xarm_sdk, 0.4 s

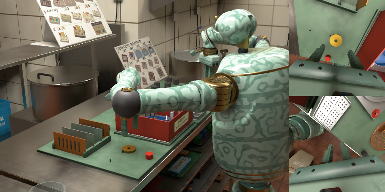R 380 -297 1037, 0 -1 -100, 87 -49 0, 25. L 421 280 952, -1 0 -100, 16 -99 0, 74. Base. Camera -457 1361 1567, 57 -76 -32, -80 -60 -1
right.set_servo_cartesian([380.3, -296.6, 1036.7, 180.0, 0.5, 60.5])
right.set_gripper_position(193)
left.set_servo_cartesian([421.5, 280.2, 952.4, -179.8, 0.5, 9.3])
left.set_gripper_position(572)
base.move(0.0, 0.0, 0.0)

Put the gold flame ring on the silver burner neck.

right.set_servo_cartesian([380.3, -296.8, 1036.7, 180.0, 0.5, 60.5])
left.set_servo_cartesian([426.3, 287.1, 907.4, -180.0, -0.1, 11.8])
